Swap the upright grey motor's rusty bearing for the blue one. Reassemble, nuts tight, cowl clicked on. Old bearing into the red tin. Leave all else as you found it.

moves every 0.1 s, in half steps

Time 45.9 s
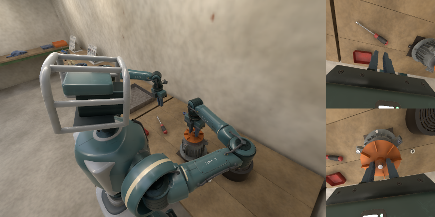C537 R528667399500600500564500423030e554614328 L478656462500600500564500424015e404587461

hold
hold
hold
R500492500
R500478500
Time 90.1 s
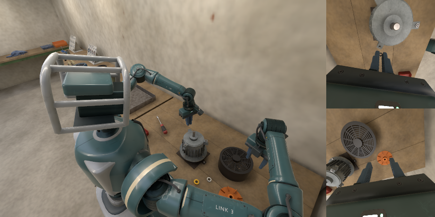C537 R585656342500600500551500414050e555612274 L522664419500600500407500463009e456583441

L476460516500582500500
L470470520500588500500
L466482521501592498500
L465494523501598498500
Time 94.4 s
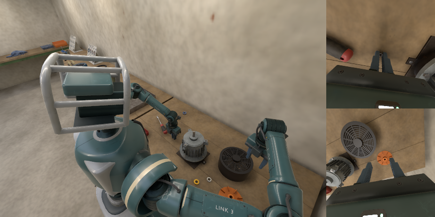C537 R585656342500600500551500414050e555612274 L497717435500600500565500424009e439619458

hold
hold
L500496500
L500488500
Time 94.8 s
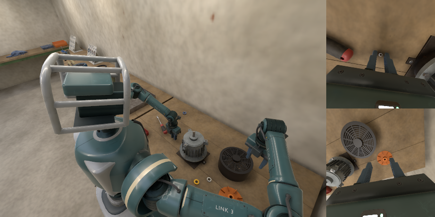C537 R585656342500600500551500414050e555612274 L497716435500600500565500424021e439619458

L500460500501508498500
L501420498504520498500
L502384494505530497500
L505368488505536497500
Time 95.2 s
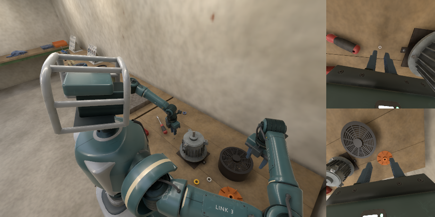C537 R585656342500600500551500414050e555612274 L498698435502600502552501415021e436610460

L507366480507540495500e483422499
L509368471508544496500
L515374455508548496500
L521384434510550498500
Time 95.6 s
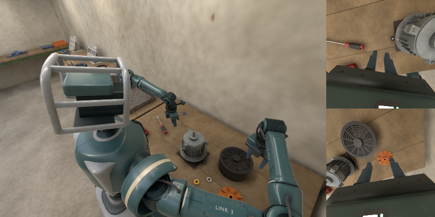C537 R585656342500600500551500414050e555612274 L501671427507600506522504403021e433595459

L528408411511548496500
L535442391511546496500e570456454
L539486379510546498500e589472444
L541524377510544501500e604498436
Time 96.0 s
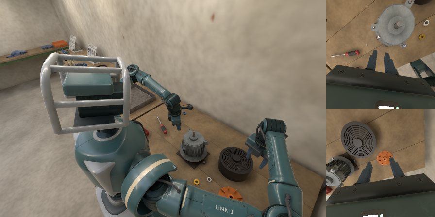C537 R585656342500600500551500414050e555612274 L507661408512599510493511401021e446586450

L535552391510538501500e597520438
L527566413508534499500e580532445
L518564445505524497500e555530460
L508550475501512498500
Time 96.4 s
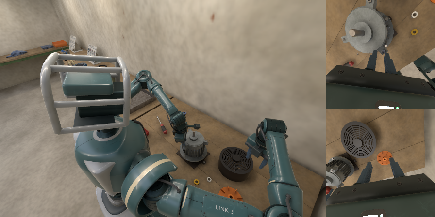C537 R585656342500600500551500414050e555612274 L513674388515598513468518407021e463591438

L504532495
L502520501
L500510500
hold
hold
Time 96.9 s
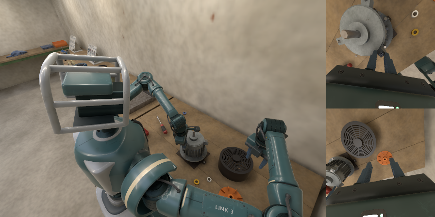C537 R585656342500600500551500414050e555611274 L513677388515598513468517407021e465594438

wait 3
L501502498
L503500497
hold
L501502498
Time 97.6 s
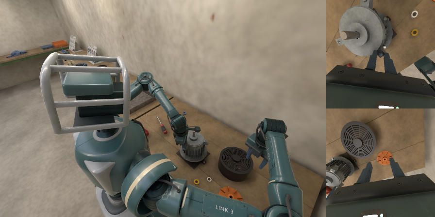C537 R585656342500600500551500414050e555612274 L514677388515598513468517407021e465594437

hold
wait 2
L500502500500500500479
hold
hold
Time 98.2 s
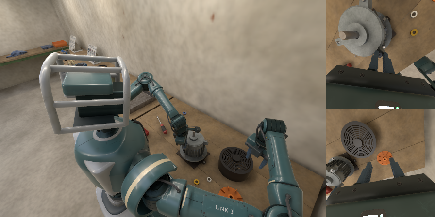C537 R585656342500600500551500414050e555612274 L514677388515598513468517407010e465594437

hold
hold
hold
L500504500500496500500
L500506500498490499500
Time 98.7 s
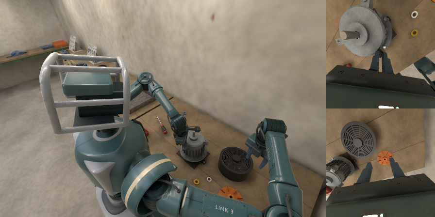C537 R585656342500600500551500414050e555612274 L514677388515598513470517406009e465594437

L500508500495474496500
L500508500492454494500
L499508502491436492500
L499508502489426491500
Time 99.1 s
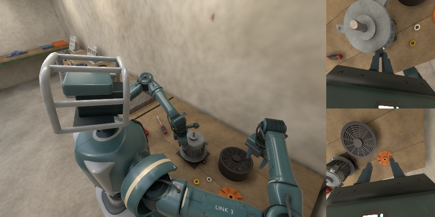C537 R585656342500600500551500414050e555612274 L514677388515598514505513401009e465594437

L500508500488438493500
L500508500493466496500
hold
hold
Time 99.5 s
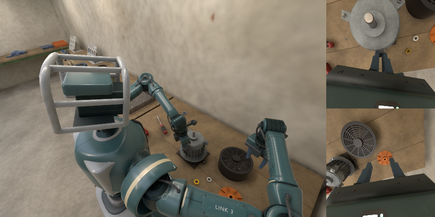C537 R585656342500600500551500414050e555612274 L514677388515598513526508404009e465595438

L500506500498482499507
L500504500494462495500
L500502500489428491500
L500500500483398486500e499502502
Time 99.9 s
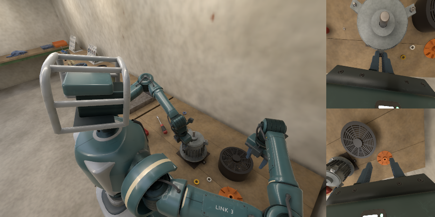C537 R585656342500600500551500414050e555612274 L514677388515598514560502420010e465596438

L500500500480382486500
L500500500479380485500
L500500500480378483500
L500500500480378483500
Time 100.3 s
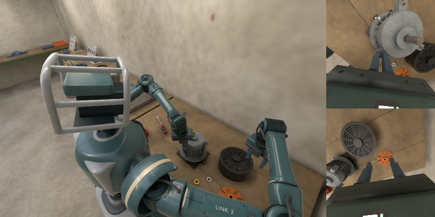C537 R585656342500600500551500414050e555612274 L514677388515598513599486494010e465597439

L500500500480378483500
L500500500480378483500e499508504
L500500500482380485500
L500500500480380486500
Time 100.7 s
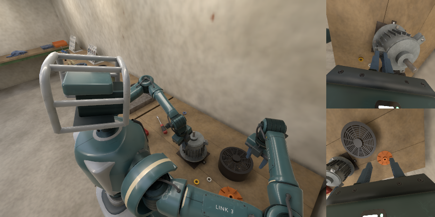C537 R585656342500600500551500414050e555611274 L514677388515598513566480573010e465599440

L500502500480378483500
L500502500480378483500e499506502
L500502500482380485500
L500502500480380486500
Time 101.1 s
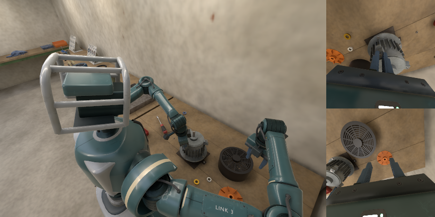C537 R585656342500600500551500414050e555612274 L514677388515598513484489598010e464601440

L500502500482378485500
L500502500480378483500
L500502500480378483500
L500500500479380485500
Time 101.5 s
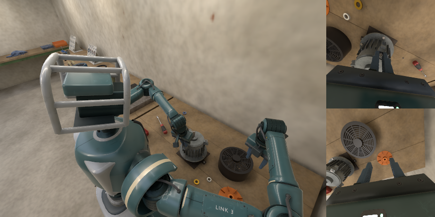C537 R585656342500600500551500414050e555612274 L514677388516598513414507551010e464605441

L502500501479380485500
L502500501482386485500e499510502
L502500501489426491500
hold
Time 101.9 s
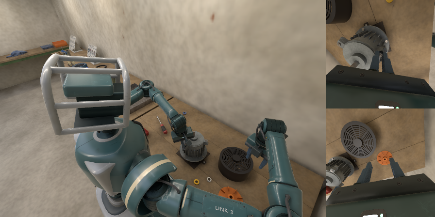C537 R585656342500600500551500414050e555612274 L514677388515598513402516489010e464608442

L500500500498496499500
hold
hold
L500500500506534505510
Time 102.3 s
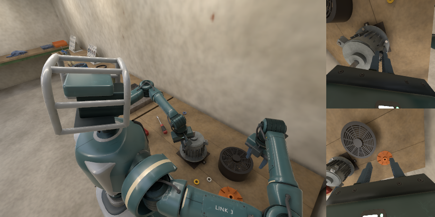C537 R585656342500600500551500414050e555612274 L514677388515598513402517490011e463608442

L500498500512572510500
L500498500517600511500
L500498500518614513500
L500500500518620515500
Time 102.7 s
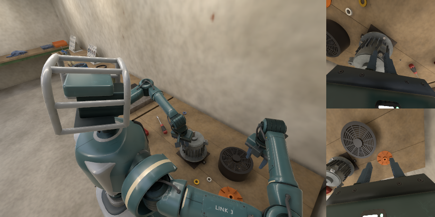C537 R585656342500600500551500414050e555612274 L514677388515598513420505560020e464606441

L500500500520622517500e504478493
L500500500521622515500
L500500500521622515500
L500500500520622517500
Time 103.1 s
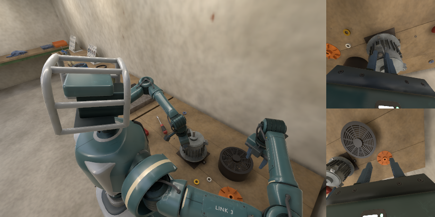C537 R585656342500600500551500414050e555612274 L514677388515598513495487599020e464602440

L500500500518622515500
L501500498518622515500
L500500500520622517500e504482493
L500500500520622517500
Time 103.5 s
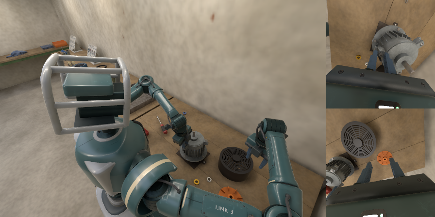C537 R585656342500600500551500414050e555612274 L514677388515598513574480565020e464600439

L500500500518624515500
L500500500518624515500
L500500500518622515500
L500500500521622515500
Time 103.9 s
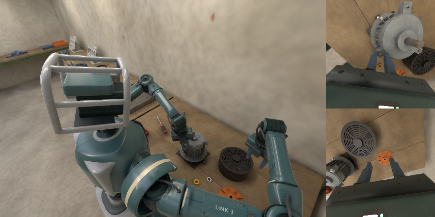C537 R585656342500600500551500414050e555612274 L514677388515598513599486493020e464598439

L500500500521622515500e502486494
L500500500520622517500
L500500500520622517500
L500502500518622515500
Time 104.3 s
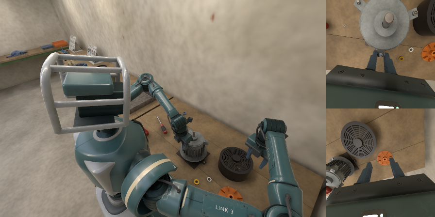C537 R585656342500600500551500414050e555612274 L514677388515598513548504413020e465596438

L500502500518622515500
L500502500520622517500
L500502500520614514500e502490494
L500500500512574510500
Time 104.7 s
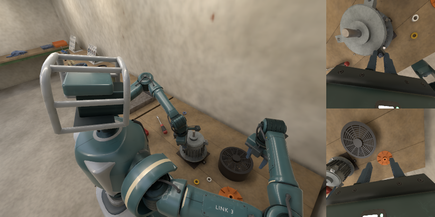C537 R585656342500600500551500414050e555612274 L514677388515598513468517407020e465594438

L500500500505530504500
hold
hold
L500500500494464495489
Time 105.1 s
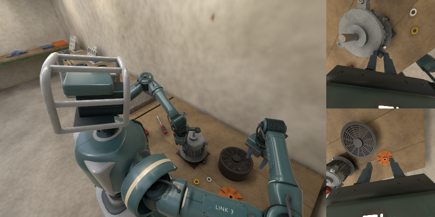C537 R585656342500600500551500414050e555612274 L514677388515598513463518409020e465594437

L500500500489428491500
L500500500485400487500
L500500500482386485500
L500500500480380483500e499502502
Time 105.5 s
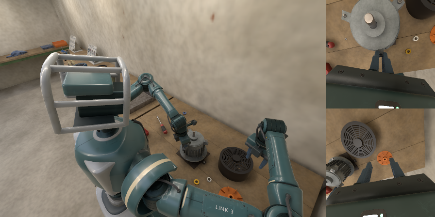C537 R585656342500600500551500414050e555612274 L514677388515598513537507407010e465596438

L500500500479378485497
L500500500479378485500
L500500500479378485500
L501500498480378483500
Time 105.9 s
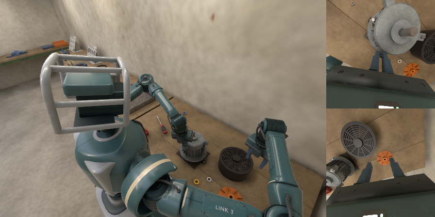C537 R585656342500600500551500414050e555612274 L514677388515598513595490469010e465597439

L501500498480376483500
L501502498480378483500e499508504
L501502498480378483500
L501502498480378483500
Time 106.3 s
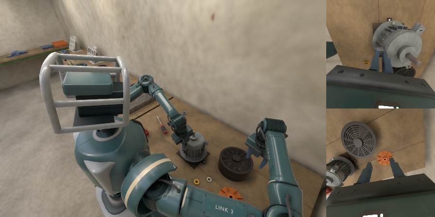C537 R585656342500600500551500414050e555611274 L514677388515598513587481545010e465599439

L501502498480378483500
L501502498480378483500e499512504
L501502498480378483500
L503502500480378483500
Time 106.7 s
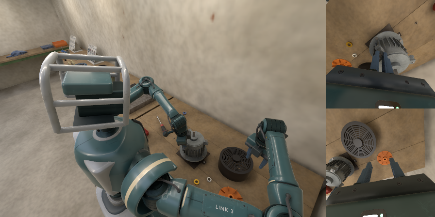C537 R585656342500600500551500414050e555611274 L513677388515598513508485599010e465601440

L503502500480378483500e497510503
L503502500480378483500
L503502500480378483500
L503502500480378483500
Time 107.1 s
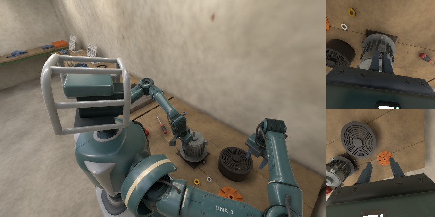C537 R585656342500600500551500414050e555612274 L514677388515598513428502569010e464604441

L503500500480378483500
L503500500480378483500
L502500501482386485500
L502502501488426490500
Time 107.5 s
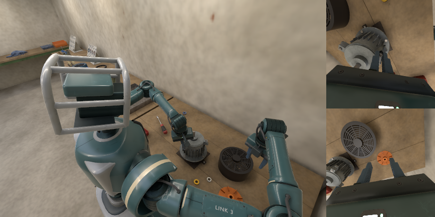C537 R585656342500600500551500414050e555612274 L514677388515598513401515494010e464608441

L502502501494470495500
hold
hold
L503500500507536504511
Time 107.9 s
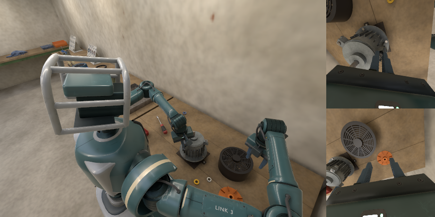C537 R585656342500600500551500414050e555612274 L514677388515598513402516489010e463609442

L503498500512572507500
L500498500517600511500e502478494
L497498500518614515500
L498500499520622517500
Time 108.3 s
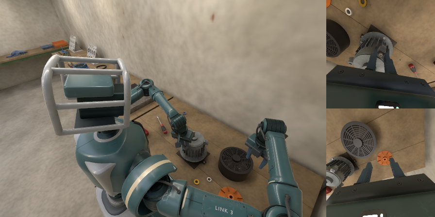C537 R585656342500600500551500414050e555613274 L514676388515598513420504559021e464606441

L500500500520622517500
L500500500518622515500e501482498
L500500500518622515500
L500500500520622514500
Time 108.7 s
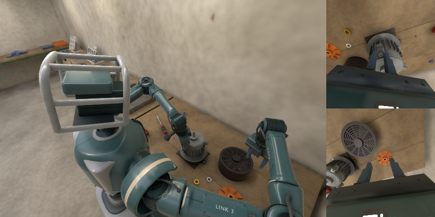C537 R585656342500600500551500414050e555611274 L514676388515598513484490598021e464602441

L500502500521622515500
L500500500520622517500
L500500500520622517500
L500500500518624515500
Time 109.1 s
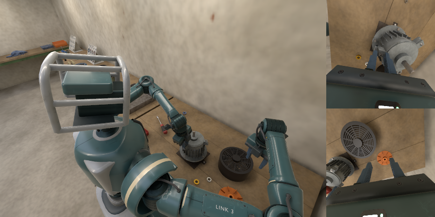C537 R585656342500600500551500414050e555611274 L514677388515598513574480565021e465600440

L500500500518624515500e500482494
L500500500518622515500
L500498500521622515500
L500500500520622517500
